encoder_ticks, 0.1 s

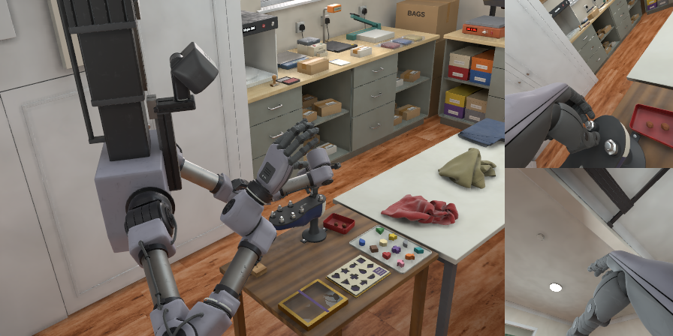R joints 14 71 139 -41 -36 125, 429 -272 720, 91 39 9, 0 -23 97, 96, tips 15 -12 123, 26 105 124, 5 106 125, -16 106 122, -40 102 103. L joints 46 2 55 -36 -103 88, 612 394 190, 1 -1 -100, 13 -99 1, 24, tips 15 -27 125, 22 -66 126, 5 -66 125, -11 -40 66, -27 -38 59. Torso joints 470. Base. Camera 178 -1334 1232, 10 88 -46, 99 -15 -7
2207,2858,3625,1581,1642,3471,96,15,-12,123,26,105,124,5,106,125,-16,106,122,-40,102,103,2574,2069,2677,1639,879,3052,24,15,-27,125,22,-66,126,5,-66,125,-11,-40,66,-27,-38,59,470,0,0,2048

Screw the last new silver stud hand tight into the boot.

2207,2858,3625,1582,1642,3471,96,15,-12,123,26,105,124,5,106,125,-16,106,122,-40,102,103,2704,2072,2432,1682,812,3347,24,15,-27,125,23,-66,126,5,-66,125,-12,-40,65,-27,-38,59,470,0,0,2048
